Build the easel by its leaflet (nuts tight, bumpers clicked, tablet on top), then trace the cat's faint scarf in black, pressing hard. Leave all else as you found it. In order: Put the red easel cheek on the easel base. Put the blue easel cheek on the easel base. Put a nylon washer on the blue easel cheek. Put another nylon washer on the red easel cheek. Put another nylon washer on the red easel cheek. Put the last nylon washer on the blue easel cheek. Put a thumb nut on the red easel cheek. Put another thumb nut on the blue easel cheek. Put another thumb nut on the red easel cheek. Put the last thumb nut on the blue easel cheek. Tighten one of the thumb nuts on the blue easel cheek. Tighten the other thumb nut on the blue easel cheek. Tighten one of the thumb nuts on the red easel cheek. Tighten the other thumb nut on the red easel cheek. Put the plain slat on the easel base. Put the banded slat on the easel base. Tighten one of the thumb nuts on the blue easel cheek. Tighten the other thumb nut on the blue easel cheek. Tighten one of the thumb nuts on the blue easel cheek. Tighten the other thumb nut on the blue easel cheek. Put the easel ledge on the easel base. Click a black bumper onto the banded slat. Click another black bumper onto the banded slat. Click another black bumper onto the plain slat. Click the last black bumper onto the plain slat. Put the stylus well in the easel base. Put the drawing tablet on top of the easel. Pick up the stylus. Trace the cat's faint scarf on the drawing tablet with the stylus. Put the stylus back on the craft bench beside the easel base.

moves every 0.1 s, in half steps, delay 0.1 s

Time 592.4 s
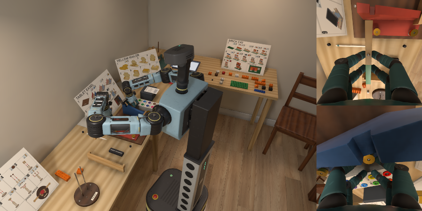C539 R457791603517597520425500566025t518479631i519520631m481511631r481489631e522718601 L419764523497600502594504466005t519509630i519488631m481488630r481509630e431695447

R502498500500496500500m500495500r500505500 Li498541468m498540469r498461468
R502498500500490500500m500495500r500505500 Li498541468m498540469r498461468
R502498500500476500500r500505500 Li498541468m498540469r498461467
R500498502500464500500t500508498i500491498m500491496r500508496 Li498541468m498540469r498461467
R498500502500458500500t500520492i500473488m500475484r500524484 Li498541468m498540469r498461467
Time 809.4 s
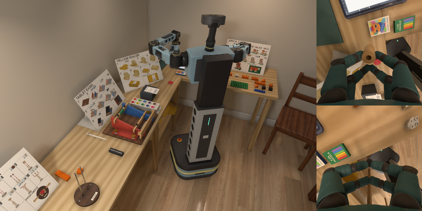C539 R615776711500600499571500430004t519491609i519511609m481506607r481494607e690712700 L544754739500600499582500443020t519517629i519481631m481497631r481506630e497702678

B482509522
B468514539
B456519553
B446522564
R499496494502500500500 B442524569
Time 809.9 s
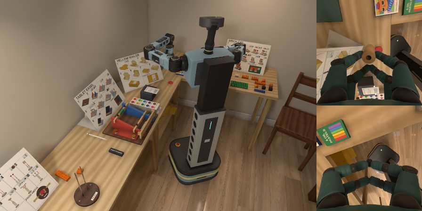C539 R597776694500600499580500440004t519491609i519511609m481506607r481494607e673712694 L522753711500600499589500455020t519517629i519481631m481497631r481506630e485702644

Lt500473487i500544469 B441524571
B444523567
B450520560
B460517548
B473512534
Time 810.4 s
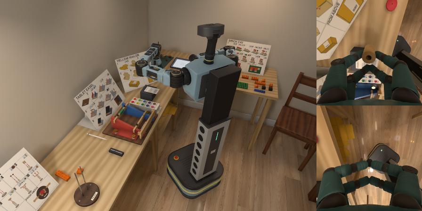C539 R575776662500600500592500460004t519491609i519511609m481506607r481494607e649712680 L498753662500600500597499476020t519518630i519482631m481497631r481506630e477702590

B486506517
B496507511
B499516519
B497530537
B494542553
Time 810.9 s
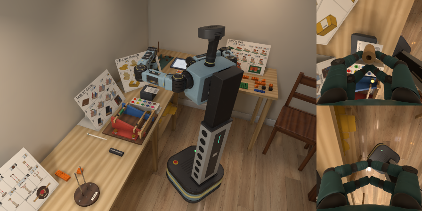C539 R567777657499600499594500466004t519491609i519511609m481506607r481494607e642712677 L491754653500600499598500482020t519518630i519482631m481497631r481506630e475702579

B492551564
B491556571
B490557572
B491553568
B493546559
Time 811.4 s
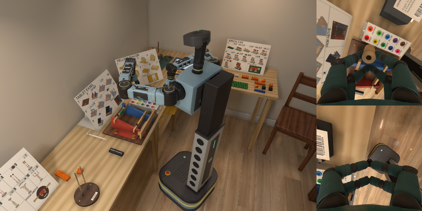C539 R523776624500600500600500491004t519491609i519511609m481506607r481494607e589712663 L451754600501600500600499508020t519518630i519482631m481497631r481506630e454702524

B495536546
B497524530
hold
hold
hold
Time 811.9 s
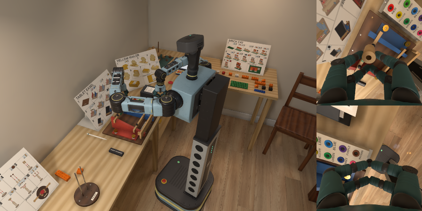C539 R510776610500600500600500500004t519491609i519511609m481506607r481494607e572712655 L440754579501600500599499517020t519518630i519482631m481497631r481506630e450702504

hold
hold
hold
hold
hold
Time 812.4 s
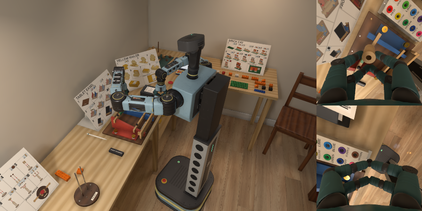C539 R510776610500600500600500500004t519491609i519511609m481506607r481494607e571712655 L440754579501600500599500517020t519518630i519482631m481497631r481506630e450702504

R500500498 L502498496
R486498477 L493498473
R467496451 L481498444
R445496420 L469500411
R431496401 L461500388
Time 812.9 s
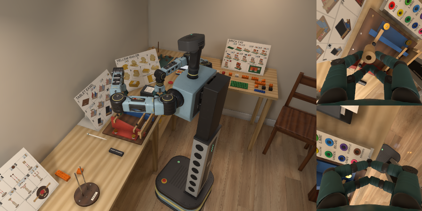C539 R506776604500600500600500500004t519491609i519511609m481506607r481494607e564713653 L438753573500600500599500517020t519518630i519482631m481497631r481506630e449702497

R422496390 L456498373t500474488i500544468
R419494384m500497498r500503498 L456498371
R419494384500502502500t500504497i500494495m500496497r500504497 L459498380e518494401
R419496384t500505497i500493495m500495497r500505497 L466498398e518494423
R422502388t500505496i500492494m500495496r500505496 L478498434e513494453
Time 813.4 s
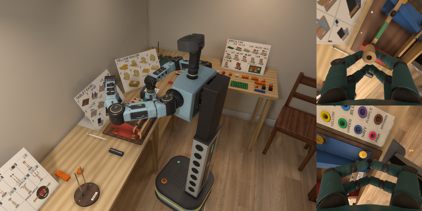C539 R488775580501600500600499499004t519491609i519511609m481506607r481494607e539716637 L428753547500600500599500517020t519518630i519482631m481497631r481506630e452702474

R429512399t500506496i500491494m500494496r500506496 Le506498480
R447528425i500490493m500494495 L499498492
R466542453m500493495
R486536477r500506496
L504498500
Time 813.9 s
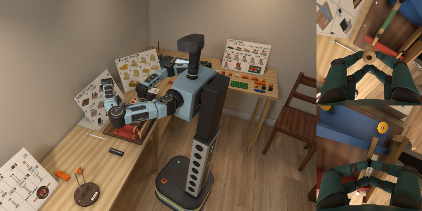C539 R477781565501600500600499499004t519491609i519511609m481505607r481494607e528719621 L427753543501600500599500517020t519518630i519482631m481497631r481506630e453702471

R502506498
Rt500505497i500493495m500496498r500504498
Rt500503498i500495497m500499499r500501499
hold
Rr500502499
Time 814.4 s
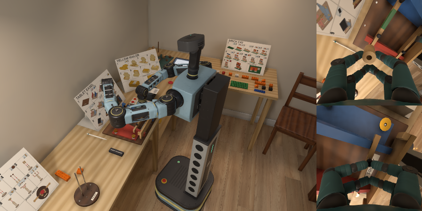C539 R477782564500600500600500499004t519491609i519511609m481506608r481494608e528720621 L427753543501600500599500517020t519518630i519482631m481497631r481506630e453702471

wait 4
L504498502
hold
hold
hold
R504500502
R504504502500500498500
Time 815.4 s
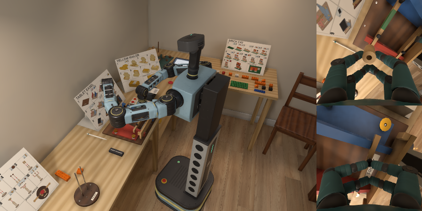C539 R477782565500600500600500499004t519491609i519511609m481506608r481494608e528720621 L427753543501600500599500517020t519518630i519482631m481497631r481506630e453702471

R504508500
R502512500
R502514498
R502514500
R504514500
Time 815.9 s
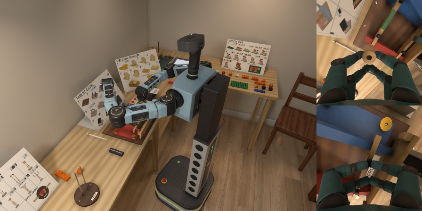C539 R477785565501600500600499499004t519491609i519511609m481506608r481494608e528721621 L427753543501600500599500517020t519518630i519482631m481497631r481506630e453702471

R504514500
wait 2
Rm500497498
Rt500504498i500494496m500496498r500504498
Rt500505497i500493495m500495497r500504497
Ri500492494m500495496r500505496
R502502500t500506495i500490493m500493495r500506495
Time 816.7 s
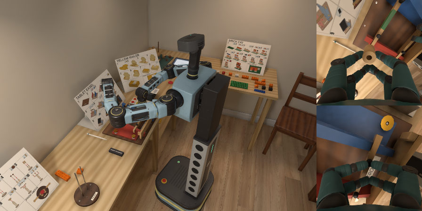C539 R477786564501600500600499499004t519491609i519511609m481506607r481494607e529721620 L427753543501600500599500517020t519518630i519482631m481497631r481506630e453702471

R502506500r500507495
R502508500
R502512500
R502514500t500507496
R502516500
